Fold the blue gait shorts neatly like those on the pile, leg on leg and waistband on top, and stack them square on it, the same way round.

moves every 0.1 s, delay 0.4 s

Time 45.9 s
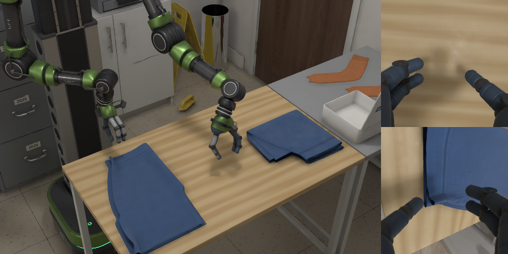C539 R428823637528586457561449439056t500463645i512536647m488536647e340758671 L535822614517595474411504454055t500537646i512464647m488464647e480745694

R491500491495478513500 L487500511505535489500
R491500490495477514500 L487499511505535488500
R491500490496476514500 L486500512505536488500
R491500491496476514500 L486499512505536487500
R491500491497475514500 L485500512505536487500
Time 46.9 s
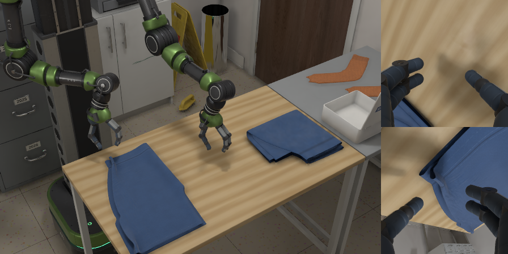C539 R421823629526589462596473501056t500463645i512536647m488536647e340758670 L525823623520593469421534551055t500537646i512464647m488464647e473748695

R498500495499475512500 L483500512507536486500
R500500497499474511500 L483500512508535486500
R500500498500474511500 L482500513509535487500
R501500498501474510500 L481500513509534488500
R501500498501473510500 L480500513510534489500
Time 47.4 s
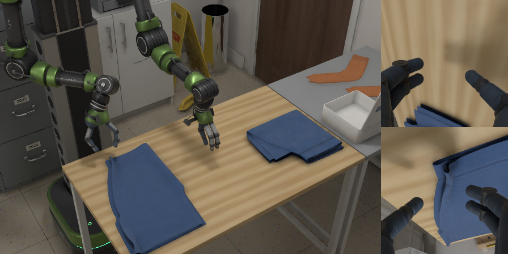C539 R419823626520593469593492537056t500463645i512536647m488536647e341758670 L519823628521592466465539585055t500537646i512464647m488464647e464752701

R502500498502473509500 L479500512510534490500
R501500498502473509500 L478500512510535490500
R501499498503473508500 L477500512510535491500
R501500499503473507500 L477500512510534492500
R502500499503474506500 L476499512510534493500
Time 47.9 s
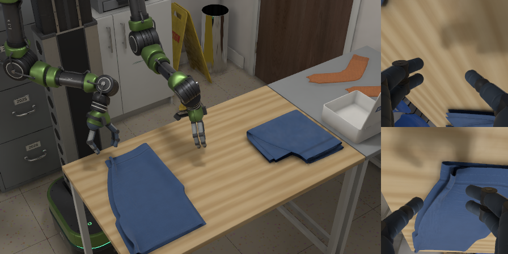C539 R420823625516596477572504569056t500463645i512536647m488536647e341758670 L511823633521592467517530594055t500537646i512464647m488464647e455756709

R502500499503474505500 L476500511510534494500
R502500499503475505500 L476500511510534494500
R502500499503476504500 L476500510509534495500
R502500500502478503500 L476500510508533495500
R502500500502479502500 L476500509507533495500
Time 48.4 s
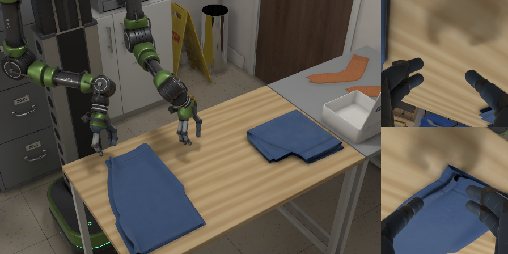C539 R420824624512598487540507591056t500463645i512536647m488536647e339758671 L502823638516594472564512576055t500537646i512464647m488464647e448758718

R501500500501480502500 L476500509507532496500
R501500501501481502500 L476500508507532496500
R502500501501482502500 L475500506506531497500
R503500501501483501500 L475500506506531497500
R503500501501484501500 L474500505506531498500
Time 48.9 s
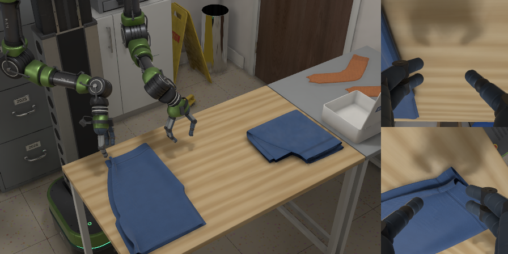C539 R421824624510599495508504600056t500463645i512536647m488536647e337758673 L492824642511597477592499538055t500537646i512464647m488464647e444759728

R503500502501484501500 L474500505505531498500
R503500502501485501500 L474500504505530499500
R503500503501485501500 L474500504505529499500
R503500503501486500500 L473500503505529500500
R503500503501487500500 L473501503504529500500
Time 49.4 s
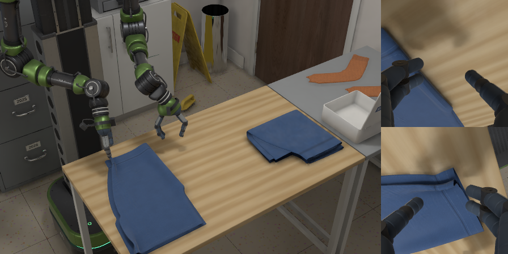C539 R423824624508600499483503598056t500463645i512536647m488536647e336757674 L481824644506598483600493494055t500537646i512464647m488464647e441759737

R504500503501488500500 L473501502504528501500
R504500503501488500500 L473500502503527501500
R504500503501489500500 L473500501503527501500
R504500503500489500500 L473500501503526502500
R504500503500490500500 L473500500503526502500
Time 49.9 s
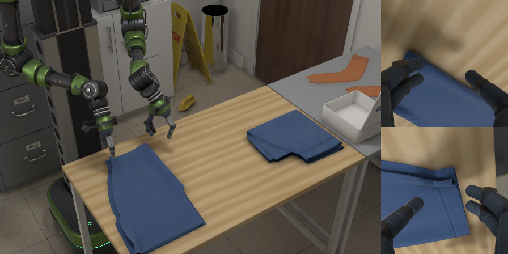C539 R424825625507600502463501593056t500463645i512536647m488536647e335757675 L470824645501599489588493453055t500537646i512464647m488464647e441758744

R504500503500491500500 L474500500503524503500
L482500500502517502500
hold
hold
hold
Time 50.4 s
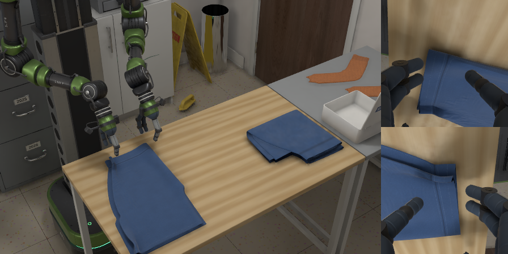C539 R426825626506600503449500586056t500463645i512536647m488536647e336757675 L459824646496600494564498423055t500537646i512464647m488464647e441757747

hold
hold
hold
L500500501
hold
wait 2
